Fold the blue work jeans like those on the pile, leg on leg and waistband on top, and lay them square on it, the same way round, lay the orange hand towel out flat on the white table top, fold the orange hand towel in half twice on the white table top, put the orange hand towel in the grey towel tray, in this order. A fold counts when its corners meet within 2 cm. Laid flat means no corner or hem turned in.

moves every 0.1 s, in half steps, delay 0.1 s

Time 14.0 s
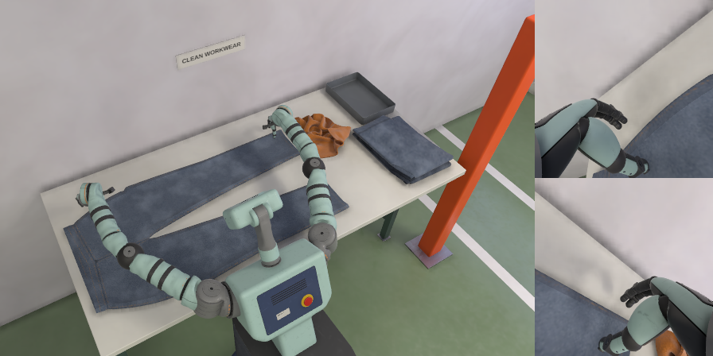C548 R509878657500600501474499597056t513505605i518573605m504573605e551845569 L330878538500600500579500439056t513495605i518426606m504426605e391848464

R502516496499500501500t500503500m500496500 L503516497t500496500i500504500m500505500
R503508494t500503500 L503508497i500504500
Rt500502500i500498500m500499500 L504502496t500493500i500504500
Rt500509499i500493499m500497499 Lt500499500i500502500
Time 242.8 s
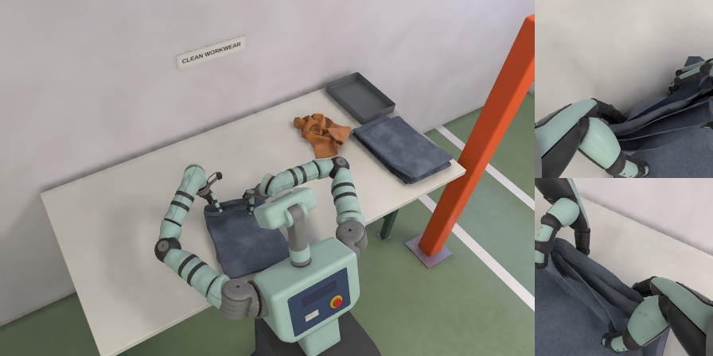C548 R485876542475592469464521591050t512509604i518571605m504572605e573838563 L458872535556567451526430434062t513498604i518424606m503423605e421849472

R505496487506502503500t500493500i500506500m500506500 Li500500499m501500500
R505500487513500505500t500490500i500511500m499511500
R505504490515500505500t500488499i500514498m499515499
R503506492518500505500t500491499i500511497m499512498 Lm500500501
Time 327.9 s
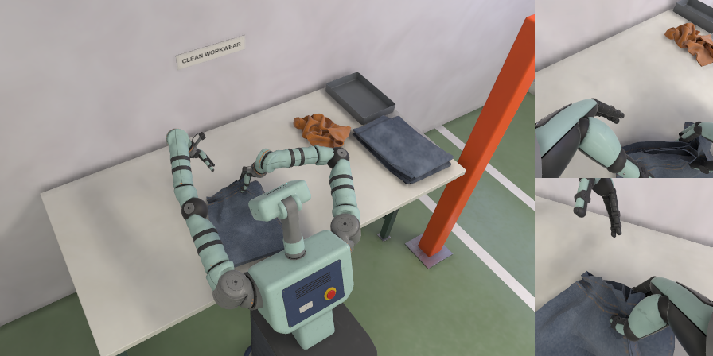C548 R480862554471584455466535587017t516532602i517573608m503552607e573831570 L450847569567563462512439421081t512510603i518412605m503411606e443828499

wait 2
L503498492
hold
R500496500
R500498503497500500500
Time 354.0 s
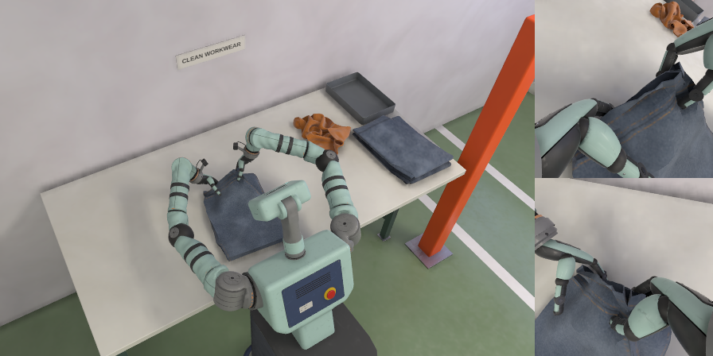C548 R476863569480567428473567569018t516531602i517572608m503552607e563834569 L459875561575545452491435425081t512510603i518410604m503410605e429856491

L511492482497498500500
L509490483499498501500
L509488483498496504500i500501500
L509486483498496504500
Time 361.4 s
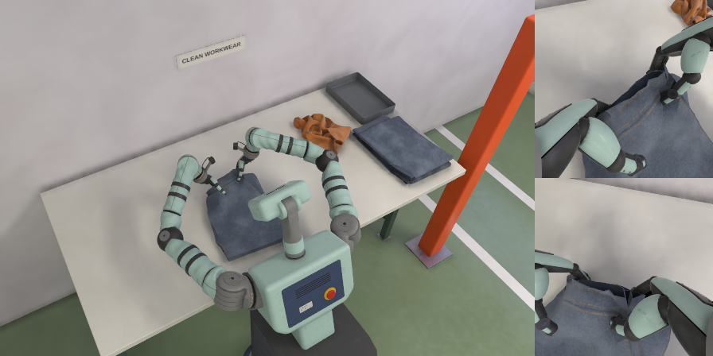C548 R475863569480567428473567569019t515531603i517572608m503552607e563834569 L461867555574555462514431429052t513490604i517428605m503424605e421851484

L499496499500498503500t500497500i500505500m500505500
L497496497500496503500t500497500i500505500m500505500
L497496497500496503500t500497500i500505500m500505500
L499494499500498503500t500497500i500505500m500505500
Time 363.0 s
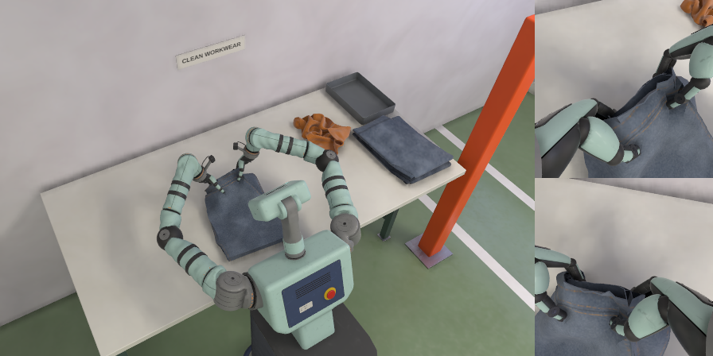C548 R476863569480567428473567569019t515530603i517572608m503552607e563834569 L460867556573557464519431430019t513477605i518447606m504444606e421849484

Lt500494500i500506500m500506500
Lt500493499i500507499m500506499
Lt500492499i500509499m500507499
Lt500496499i500504499m500507499
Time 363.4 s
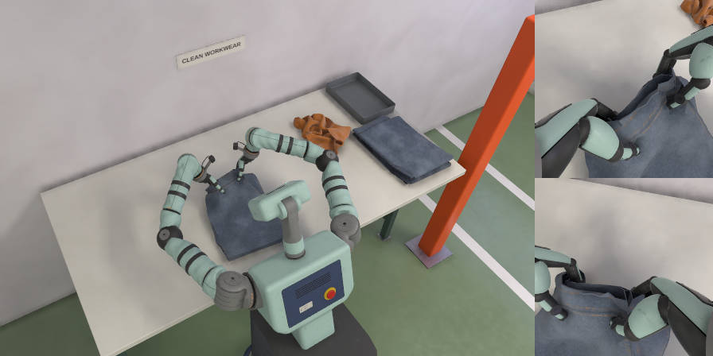C548 R475863569480567428473567569019t515530603i517572608m503552607e563834569 L460867556573557464520431430013t513475606i518450607m504448606e421849484

Li499503498m500507499
Li499503498m500508499
Lm500508498
Lt500491498i500508498m500504498
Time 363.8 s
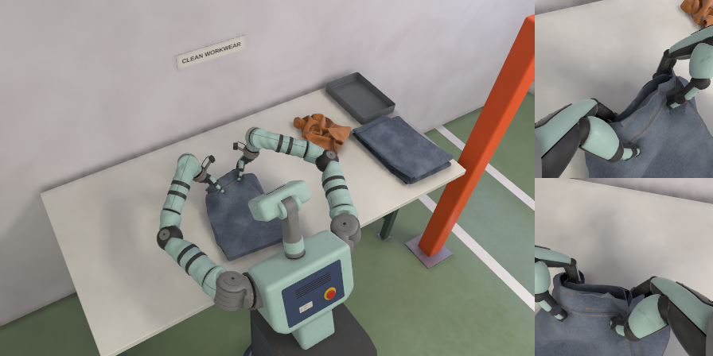C548 R475863569480567428473567569019t515530603i517572608m503552607e563834569 L460867556573557464520431430012t513476606i518452606m504452607e421849484

Lt501484495i499512496m500506496
Lt502477492i499516494m500508495
Lt502476491i498516493
hold
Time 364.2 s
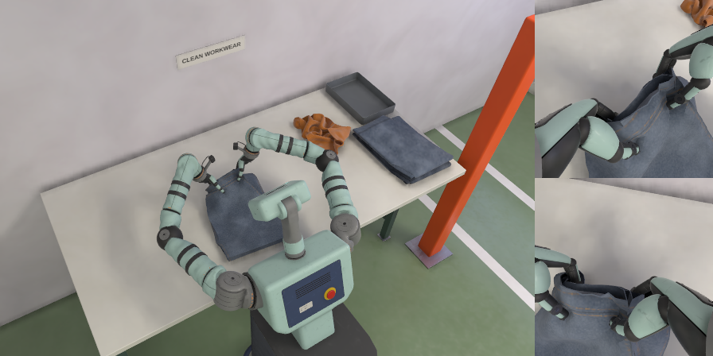C548 R475863569480567428473567569019t515530603i517572608m503552607e563834569 L460867556573557464520431430008t513474605i519454606m503453606e421849484

hold
hold
R501492499500498500500 L502492496501498501500m502508496
R503490497 L502488496500496503500
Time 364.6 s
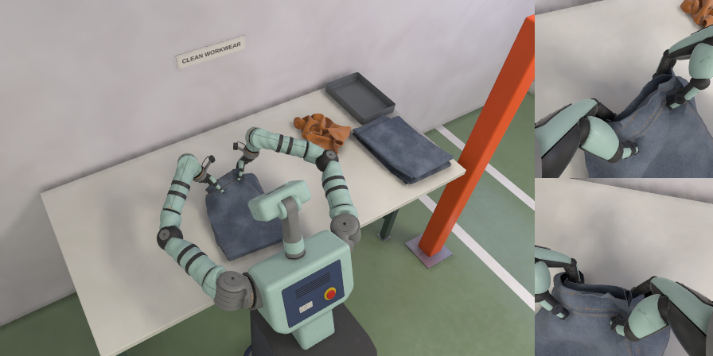C548 R475863568481567428473567569019t515530603i517572608m503552607e563834569 L460867556573558464520431430007t512473605i516454606m502453606e421849484

R504486496500498500500 L502482496498496504500
R506482495500496500500 L502478496498494507500
R505480493500494500500 L500474494500492508500
R505478493500494500500 L500470494500492508500
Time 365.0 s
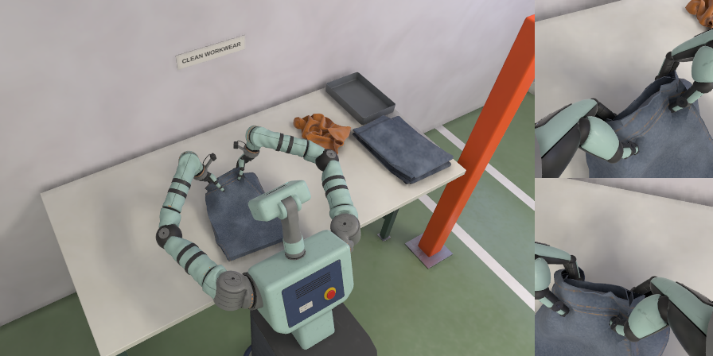C548 R476860568483567428471567569019t515530603i517572608m503552607e563833569 L460863556572561467526432432007t512473605i516454606m504453606e421846484

R505476490500494500500 L500468497498492510500
R506474492501494499500 L500464497498492510500
R508472490503496500500 L500464494501494507500
R506472489504498502500 L500464494505496506500
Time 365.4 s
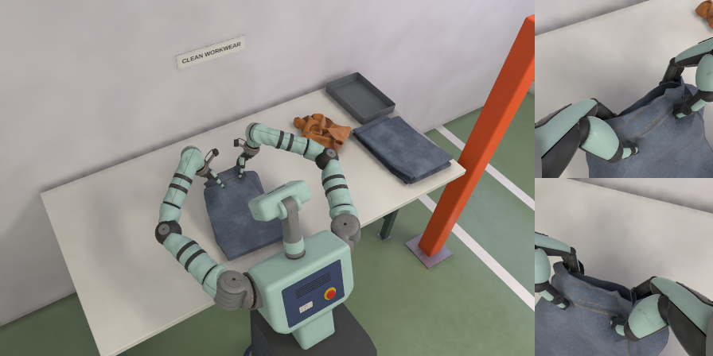C548 R477856566486567427468566568019t515531602i517572608m503552607e562831569 L459857555570565471535433434007t512473605i516454606m504453606e421840484

R506468489506498503500 L502462493507496505500
R508466488508498503500 L503462489507498505500
R508466488508498503500 L505462487507498505500
R506464489508498503500 L506462486508498503500
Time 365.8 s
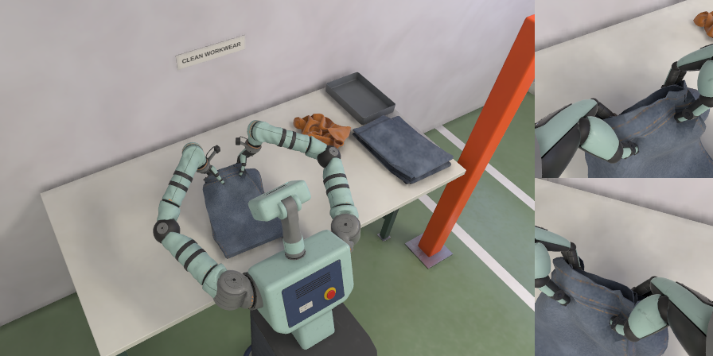C548 R478849564485571431465562571018t515531602i517572608m503552607e564827568 L460850554568570475539438431007t512473605i516454606m504453606e420835482

R508464488508498503500 L506460486510498505500
R506462486510498505500 L506460483508498506500
R508462488508498506500 L508460482507500505500
R509462486507498505500 L508460482508500503500
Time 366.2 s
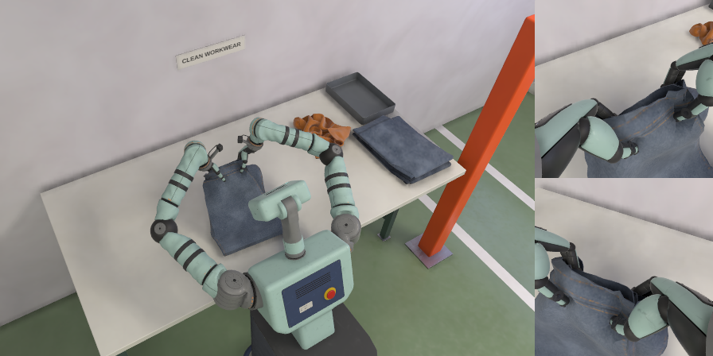C548 R479842562484575436462556574018t515531602i517572608m503552608e566823567 L461843551565574481542444428007t512473605i516454606m504453606e419831480

R509464486508498503500 L509462483508498503500
R508464485508498503500 L508462485508498503500
R508464485508500503500 L508462482510498505500
R511464485510500505500 L508464482508498506500e501492499
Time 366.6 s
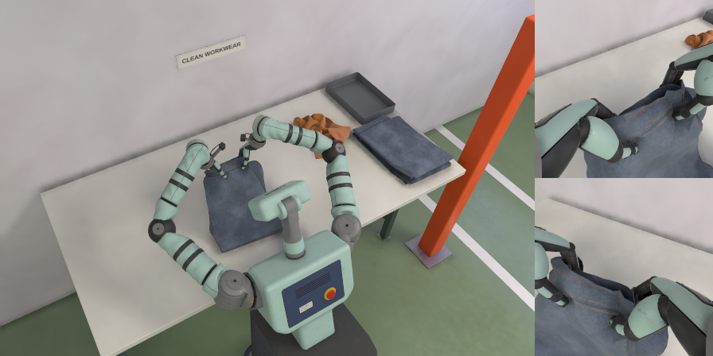C548 R480835559482578440460550577018t515531602i517572608m503552608e567819566 L463835548563577487544451425007t512473605i516454606m504453606e418827477

R512464484511498506500 L509462481508500506500e501494499
R511464482511500506500 L511462482511500506500e500488494
R511464482510500505500 L509462481511500506500e500482492
R512464481510498505500 L511462479510500505500
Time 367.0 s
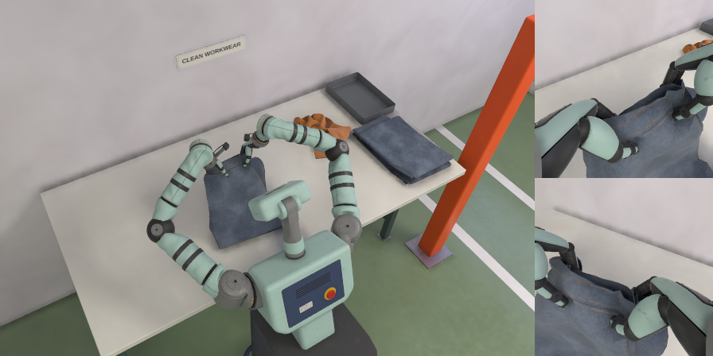C548 R482829557479581446457542580018t516532602i517572608m503552608e570815564 L465829546559580492547458422007t512473605i516454606m504453606e418824475

R512464481511498506500 L511464479510498505500
R512464481511500506500 L511464479511498506500
R512466481510500505500 L511466479511500506500
R511468482510500505500 L511468479510500505500
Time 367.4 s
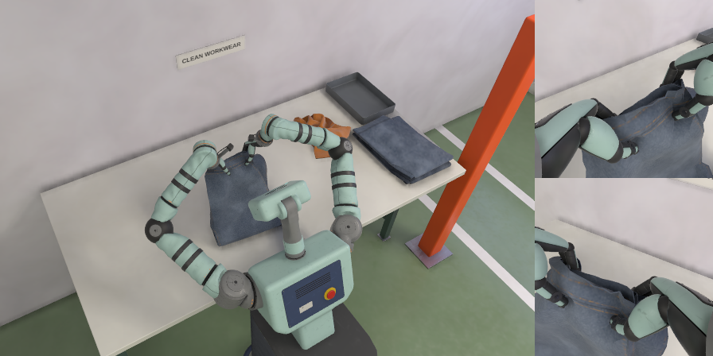C548 R485821553475585453455533583018t516532602i517572608m503552608e572811563 L467821541555584500549468419007t512473605i516454606m504453606e418819472

R511470482511500503500 L509470481510500505500
R512472484513498505500 L509470483511500506500
R511474485511498506500 L509472483510500508500
R511476485511500506500 L509476483510500508500
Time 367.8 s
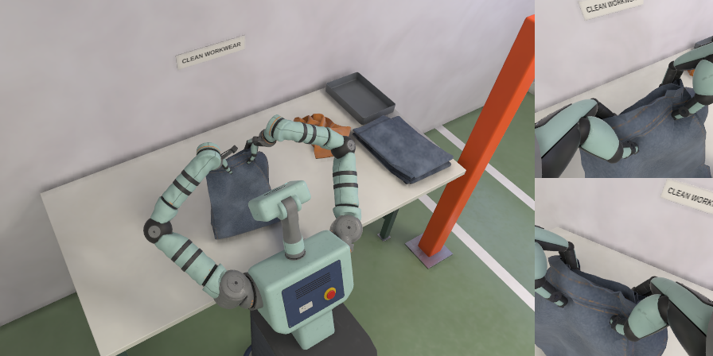C548 R486815549472587461453523585018t516532602i517572608m503552608e574808561 L469816538551586507551477417007t512473605i516454606m504453606e418816469

R509480486510500505500 L508478485511500506500
R508482488508500503500 L506480486508500503500
R505486490506500503500 L505484490506500503500
R505490493506500503500 L503488494506500503500
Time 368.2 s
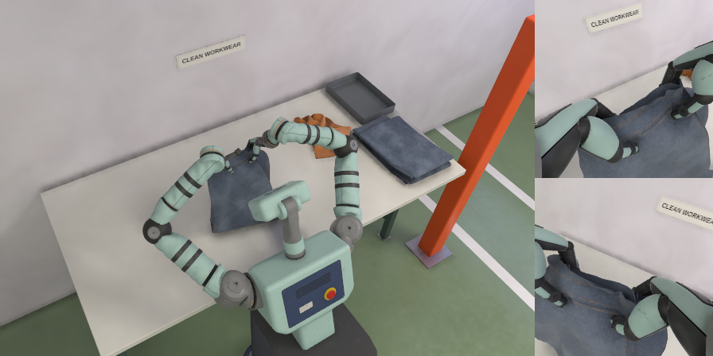C548 R488812547469589467453516587018t516532602i517572608m503552608e576806560 L471812536547587513552484416007t512473605i516454606m504453606e418813468

R504492496 L502492496
hold
hold
hold
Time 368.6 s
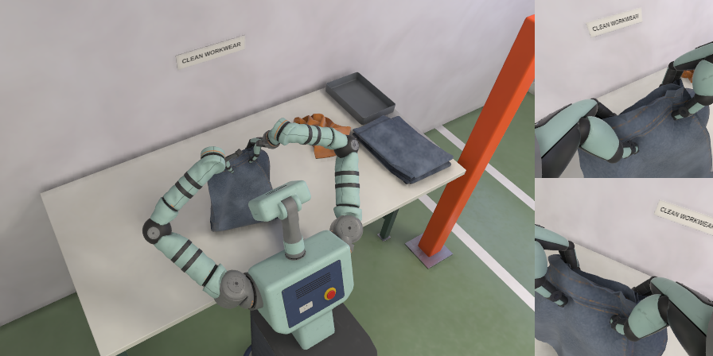C548 R488811547468589468452514587017t516532602i517572608m503552608e576805560 L471812535546587514552487415007t512473605i516454606m504453606e418813467

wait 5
L502494496
R504488496 L503486494e500492494
R505474493e506476492 L505472493e505466482
R508458490501500501500e514454482 L505456490501500501500e509444468
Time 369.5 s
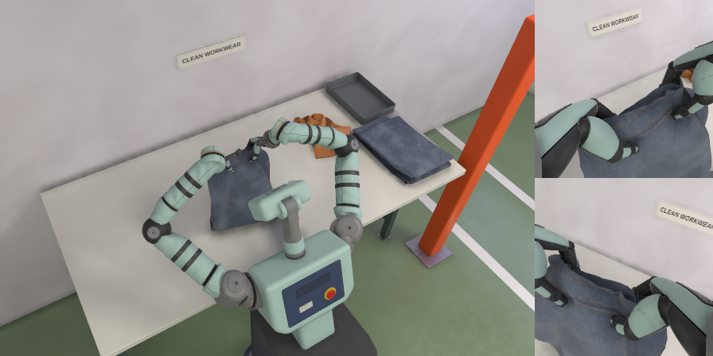C548 R488810547468589468452514587017t516532602i517572608m503552608e576804559 L471811535547587514552486415007t512473605i516454606m504453606e418812466

R508446490e514444479 L505446487e511436468
R505440493e508442479 L503440492e514434474
R501444499e505442479 L499442499e515438478
R500454500e505452485 L499452501e512448484
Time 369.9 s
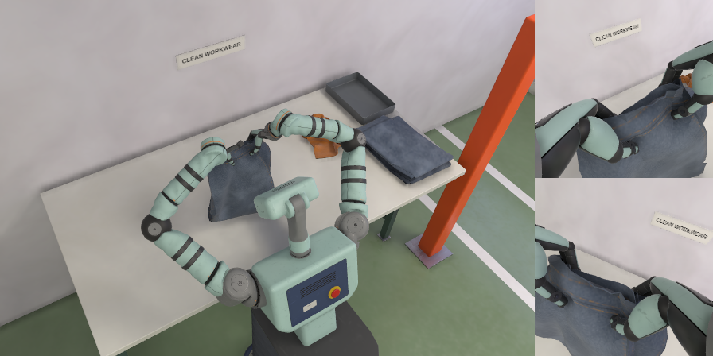C548 R489798545467589469452513587017t516532602i517572608m503552608e580792554 L472798534546588515552487415007t512473605i516454606m504453606e421797459

R500456500e504454486 L499456501e511452485
R501456501e505454485 L500458500e509454486
R503460500e505458487 L500460497e509456489
R503460497e503460489 L500458497e509458489
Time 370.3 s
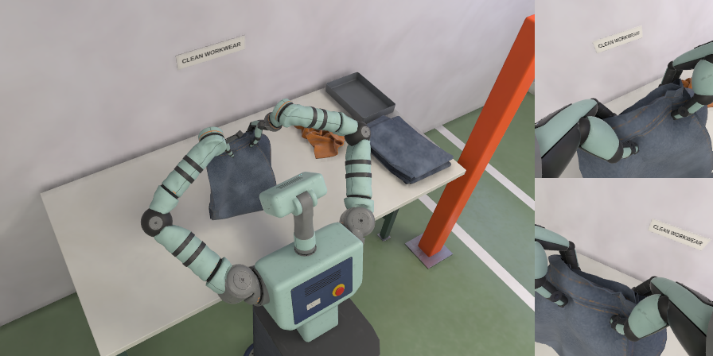C548 R489789546467589468452513587017t516532602i517572608m503552608e581780550 L472789534546588514552487415007t512473605i516454606m504453606e424785455

R501460499e501460489 L501458499e510458491
R499462501e499462490 L499462499e509460492
R500464503e499462490 L497464500e509460492
R501472501e502466493 L499470501500498500500e507464493
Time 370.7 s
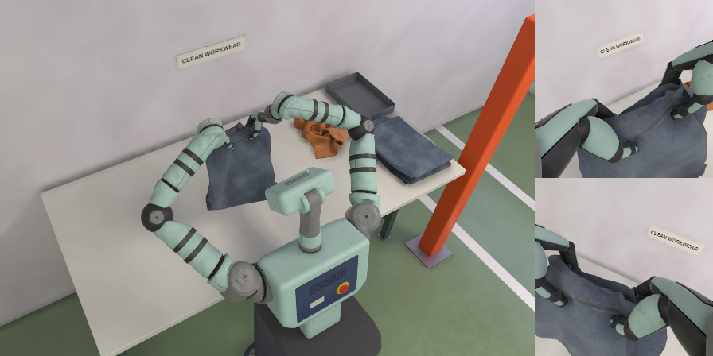C548 R488781546467589468452513587017t516532602i517572608m503552608e582770547 L471781534546588514552487415007t512473605i516454606m504453606e426775452

R501484501500502500500e499478496 L499482501e504476496
R501494501 L500494500
R500498500499500499500
L499494499
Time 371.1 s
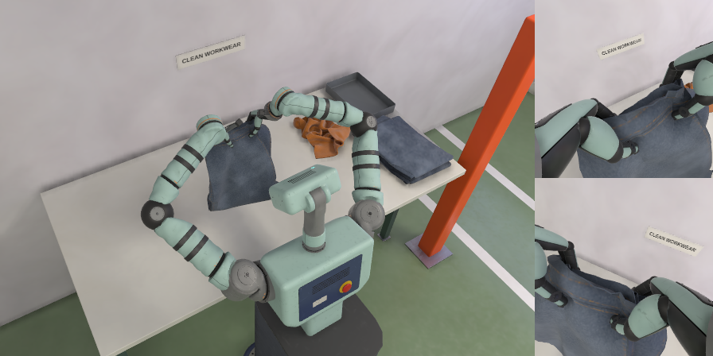C548 R488779547467589468453514587017t516532602i517572608m503552608e583765546 L471780535546588514552487416007t512473605i516454606m504453606e427769451

hold
L503490494500500500500
hold
R504494496
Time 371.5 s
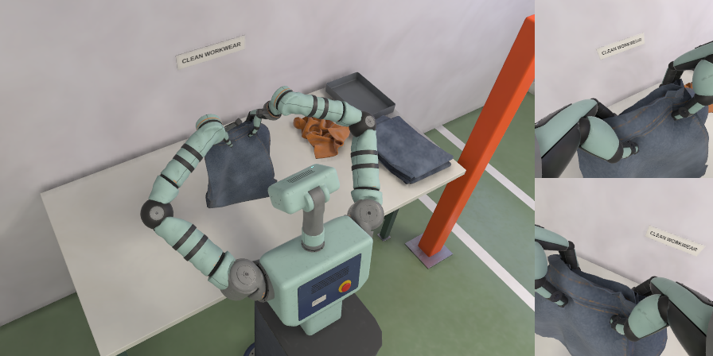C548 R488779547468589468452514587017t516532602i517572608m503552608e583765546 L471779535546588514552486416007t512473605i516454606m504453606e427769451

hold
hold
hold
hold
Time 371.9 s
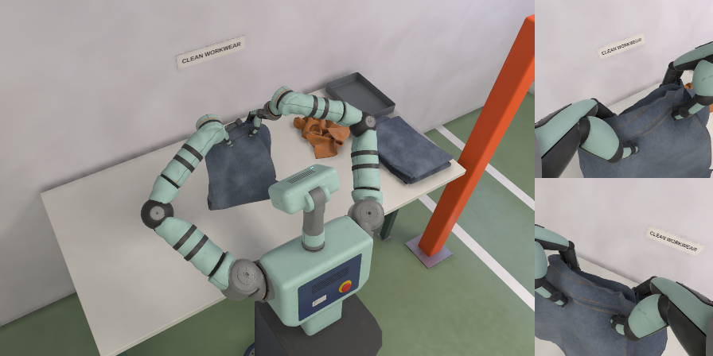C548 R488779547468589468452514587017t516532602i517572608m503552608e583765546 L471779536546588514552486416007t512473605i516454606m504453606e427769451

hold
hold
hold
hold
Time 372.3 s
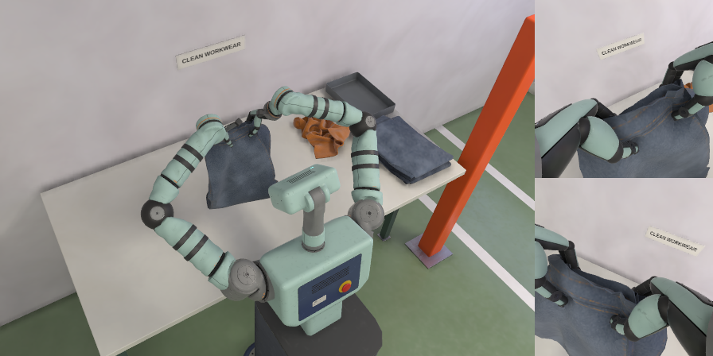C548 R488779547468589468452514587017t516532602i517572608m503552608e583765546 L471779535546588514552486416007t512473605i516454606m504453606e427769451

hold
hold
hold
hold
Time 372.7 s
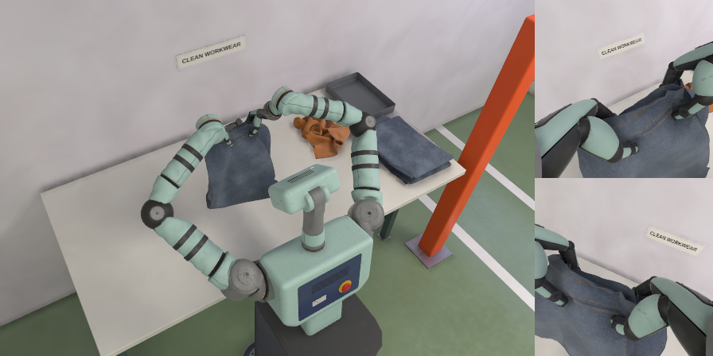C548 R488779547468589468452514587017t516532602i517572608m503552608e583765546 L471779535546588514552486416007t512473605i516454606m504453606e427769451

hold
hold
hold
B500497500
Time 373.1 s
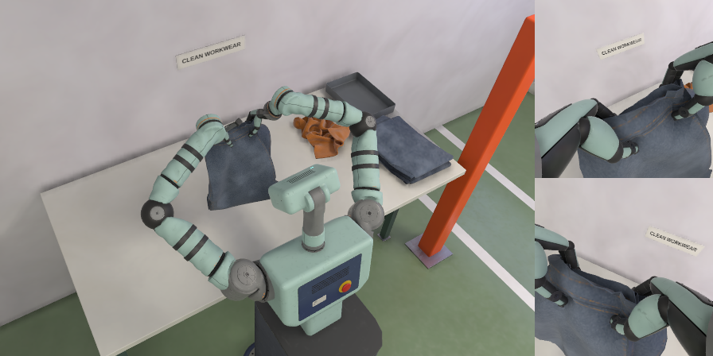C548 R488779547468589468452514587017t516532602i517572608m503552608e583765546 L471779535546588514552486416007t512473605i516454606m504453606e427769451

B499491500
B497484500
L511494501500500500500 B496477500
B495469500
